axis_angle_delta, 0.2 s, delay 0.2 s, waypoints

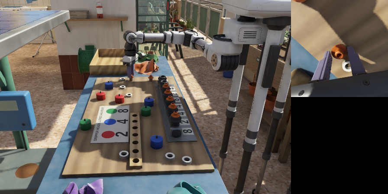R 708 -258 51, 0 -1 -100, 35 94 -1, 33. Base. Camera 576 1125 548, 3 -91 -42, -100 -3 0

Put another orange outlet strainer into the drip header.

position: 0.0 0.0 0.1; rotation: 0.70 0.17 0.69 0.4; gripper: 1.3
base: -0.1 0.0 0.0
